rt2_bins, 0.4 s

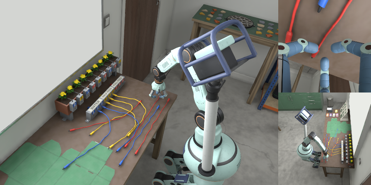R 344 -222 33, 0 -14 -99, 100 -1 0, 27, tips 0 -22 133, 19 10 133, -18 11 132. Base. Camera -55 1090 1228, 29 -70 -65, -89 -44 8

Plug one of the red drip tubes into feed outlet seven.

0 125 124 118 129 128 127 206 128 128 128 128 128 128 128 128 128 128 128 128
